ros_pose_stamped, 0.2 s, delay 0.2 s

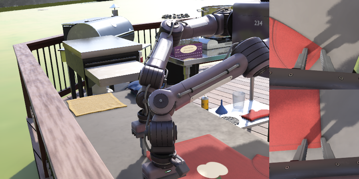R 579 -22 815, 0 0 -100, 100 0 0, 31. L 661 254 814, 0 0 -100, 100 0 0, 30. Base. Camera 990 910 1375, -35 -89 -30, -92 39 -7
right_pose: {position: {x: 0.5791, y: -0.0221, z: 0.8154}, orientation: {x: 0.706, y: 0.709, z: 0.000, w: 0.003}}
right_gripper: {position: 0.0314}
left_pose: {position: {x: 0.6608, y: 0.2538, z: 0.8144}, orientation: {x: 0.708, y: 0.706, z: -0.002, w: 0.000}}
left_gripper: {position: 0.0300}
base: {forward: 0.0000, left: 0.0000, turn_left: 0.000}

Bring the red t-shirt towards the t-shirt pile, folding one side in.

right_pose: {position: {x: 0.5770, y: -0.0220, z: 0.8127}, orientation: {x: 0.706, y: 0.709, z: 0.000, w: 0.003}}
right_gripper: {position: 0.0214}
left_pose: {position: {x: 0.6582, y: 0.2536, z: 0.8124}, orientation: {x: 0.708, y: 0.706, z: -0.001, w: 0.001}}
left_gripper: {position: 0.0231}
base: {forward: -0.0001, left: -0.0002, turn_left: 0.000}
